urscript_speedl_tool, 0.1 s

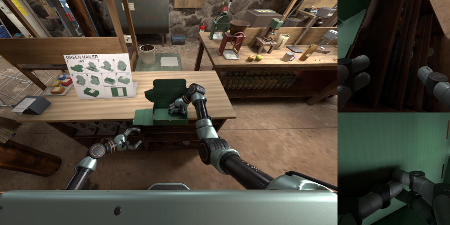R 19 612 461, -56 83 0, -83 -56 -3, 0, tips 0 1 141, 12 7 146, -12 6 145. L -192 652 305, 64 51 58, 20 62 -76, 57, tips 0 38 146, 12 -37 146, -12 -36 146. Base. Head 0 53. Camera 1485, 0 80 60, 100 0 0

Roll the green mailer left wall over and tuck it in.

speedl(in_tool([0.000, 0.000, 0.000, 0.00, 0.00, 0.00]), a=5) # right
rq_move(255) # right
set_thumb([0.000, 0.000, 0.000]) # right
set_index([0.000, 0.000, 0.000]) # right
set_middle([0.000, 0.000, 0.000]) # right
speedl(in_tool([-0.090, 0.073, 0.075, 0.17, -0.08, 0.13]), a=5) # left
rq_move(139) # left
set_thumb([0.000, 0.000, 0.000]) # left
set_index([0.000, 0.000, 0.000]) # left
set_middle([0.000, 0.000, 0.000]) # left
set_base([0.000, 0.000, 0.00])
set_head([0.00, 0.00])
